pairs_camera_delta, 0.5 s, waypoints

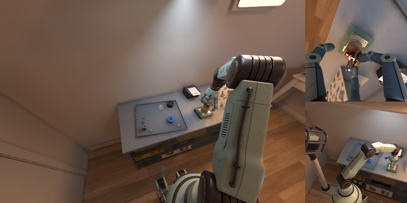R 424 17 795, 2 71 70, -32 -66 68, 49, tips 0 -66 145, 15 5 131, -15 4 131. Base. Camera 1515, 0 -67 -74

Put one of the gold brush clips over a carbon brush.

position x=-1 y=+3 z=+0 rotation rx=+1.5 ry=+0.3 rz=+0.3 grip=-15 thumb thumb_x=+0 thumb_y=+0 thumb_z=+0 index index_x=-7 index_y=-1 index_z=-4 middle middle_x=+8 middle_y=+0 middle_z=-4 | base forward=+0 left=+0 turn_left=+0.0
